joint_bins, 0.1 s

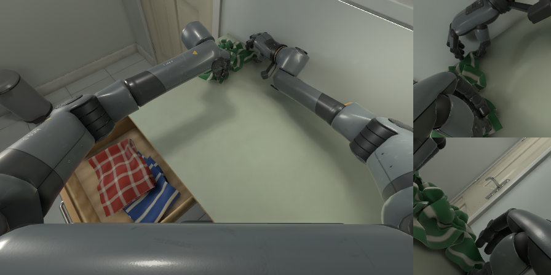R joints 45 40 -55 60 10 0 44, 802 -189 830, 59 14 -80, 68 46 58, 33, tips 17 22 123, 26 72 125, 6 72 125, -15 72 121. L joints 58 21 -56 73 46 -57 20, 681 -51 818, 0 0 -100, -79 62 0, 0, tips 18 -41 122, 25 -60 123, 6 -52 126, -13 -52 121. Torso joints 588. Base. Head 0 60. Camera 116 0 1325, 50 0 -87, 0 -100 0

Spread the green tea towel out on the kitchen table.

129 130 126 130 125 127 133 93 128 128 128 128 128 128 128 128 128 128 128 128 129 129 129 129 129 127 128 0 128 128 128 128 129 128 128 128 128 128 128 128 125 128 128 128 128 128
